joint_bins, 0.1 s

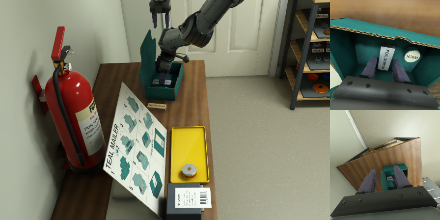R joints 7 -11 19 96 -44 -103 -64, 450 -237 220, 0 6 -100, -100 1 0, 50. L joints 31 0 -77 51 -28 -51 97, 419 -43 37, 24 -1 -97, 3 100 0, 45. Torso joints 762. Base. Camera 99 1301 1025, 18 -74 -65, -98 -18 -7

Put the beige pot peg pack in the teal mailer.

128 128 128 128 128 128 128 136 127 140 136 150 111 119 138 122 128 128 128 128
